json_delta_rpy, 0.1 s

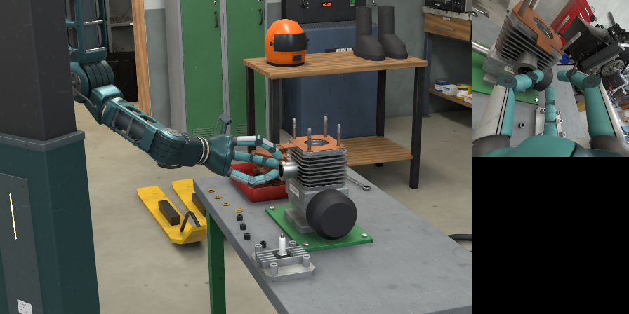R 245 -368 179, 55 -81 -21, -78 -59 23, 27, tips 0 -22 153, 19 11 152, -19 11 153. Base. Camera -1030 -1163 664, 78 55 -30, 57 -82 -3

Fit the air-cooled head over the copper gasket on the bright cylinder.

{"arm": {"position": {"x": -6.8, "y": -4.9, "z": -3.5}, "rotation": {"roll": 4.6, "pitch": 0.0, "yaw": -3.0}}}
